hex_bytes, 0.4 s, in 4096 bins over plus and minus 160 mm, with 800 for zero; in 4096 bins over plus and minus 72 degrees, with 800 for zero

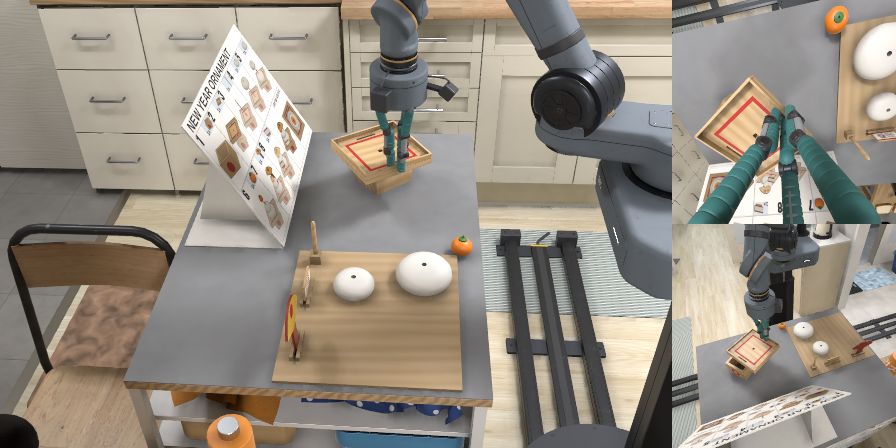R 80 771 1162, 0 100 2, 45 2 -89, 9. Camera 892, -3 62 79, 100 5 0

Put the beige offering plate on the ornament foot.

9CD5ED8C08037FC774FF2
